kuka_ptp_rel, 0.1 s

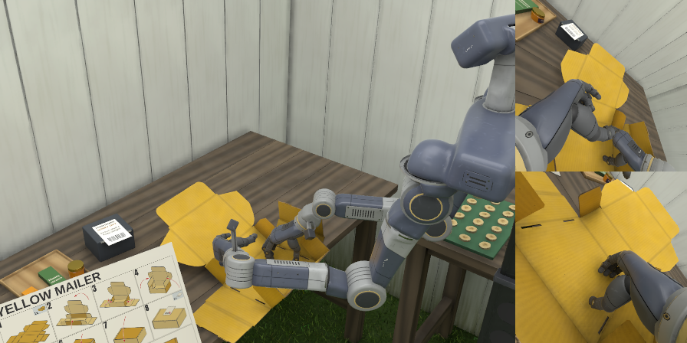R joints -54 31 28 63 -15 -53 2, 513 116 817, 0 0 -100, 89 46 0, 53, tips 14 11 124, 21 78 125, 4 79 124, -12 83 122, -27 81 111. L joints 21 24 17 72 62 -82 12, 559 254 964, 17 -95 -24, -94 -24 26, 46, tips 15 -5 124, 15 -88 125, 6 -44 75, -10 -40 66, -22 -39 60. Torso joints 649. Base. Camera -271 1228 1904, 54 -68 -50, -78 -62 0

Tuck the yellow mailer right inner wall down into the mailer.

R: PTP_REL {A1 -0.19, A2 0.01, A3 -0.12, A4 1.24, A5 0.04, A6 -1.16, A7 -0.04}
R: GRIP(51.3)
L: PTP_REL {A1 1.06, A2 2.22, A3 0.59, A4 -4.17, A5 -0.47, A6 -0.88, A7 3.25}
L: GRIP(45.5)
